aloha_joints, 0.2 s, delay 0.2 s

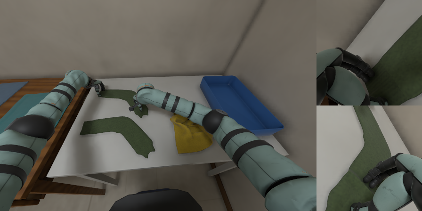R joints 74 19 -56 77 60 -81 65, 597 57 14, 0 0 -100, 90 44 0, 36, tips 13 14 105, 18 62 106, 4 63 105. L joints 73 37 -33 36 73 -61 14, 748 307 13, 0 0 -100, -99 12 -1, 37, tips 13 -14 105, 18 -63 105, 4 -64 105. Torso joints 180. Base. Head -6 37. Camera 185 -8 494, 65 -8 -76, -10 -100 2
[1.276, 0.643, -0.577, 0.632, 1.268, -1.073, 0.253, 0.46, 0.013, -0.014, 0.105, 0.018, -0.063, 0.105, 0.004, -0.064, 0.105, 1.293, 0.334, -0.969, 1.344, 1.046, -1.411, 1.134, 0.45, 0.013, 0.014, 0.105, 0.018, 0.062, 0.106, 0.004, 0.063, 0.105, 0.180, 0.000, 0.000, 0.000, -0.099, 0.650]

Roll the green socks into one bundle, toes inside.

[1.278, 0.635, -0.577, 0.615, 1.267, -1.063, 0.240, 0.31, 0.013, -0.020, 0.105, 0.018, -0.057, 0.105, 0.004, -0.057, 0.105, 1.302, 0.318, -0.970, 1.301, 1.045, -1.389, 1.109, 0.27, 0.013, 0.020, 0.105, 0.018, 0.053, 0.106, 0.004, 0.055, 0.105, 0.180, 0.000, 0.000, 0.000, -0.098, 0.650]
